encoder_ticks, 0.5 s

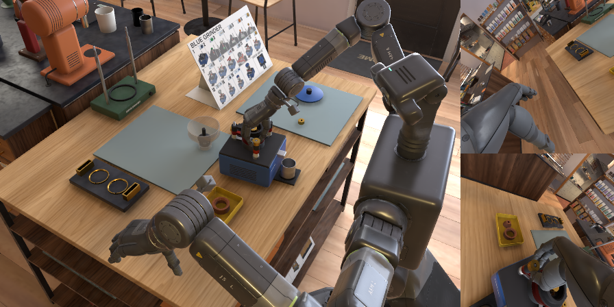R joints 139 41 -146 117 95 -24 27, 456 -157 183, 0 -1 -100, 77 64 0, 13, tips 12 33 123, 23 64 125, 5 59 124, -10 43 56, -22 42 51. L joints 11 109 18 94 106 -78 9, 399 486 408, 0 0 -100, -100 0 0, 96, tips 15 12 123, 21 -106 124, 4 -106 125, -13 -107 122, -28 -104 102. Torso joints 296. Base. Camera 27 858 1142, 34 -65 -68, -90 -44 -2
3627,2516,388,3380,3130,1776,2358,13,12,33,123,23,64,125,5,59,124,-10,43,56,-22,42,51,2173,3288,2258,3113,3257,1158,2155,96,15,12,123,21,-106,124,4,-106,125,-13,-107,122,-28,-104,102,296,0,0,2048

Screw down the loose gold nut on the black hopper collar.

3516,2493,581,3457,2795,1367,3109,0,23,49,118,22,52,121,6,54,121,-11,43,56,-22,42,51,2173,3287,2257,3111,3256,1158,2154,96,15,12,123,21,-106,124,4,-106,125,-13,-107,122,-28,-104,102,297,0,0,2048
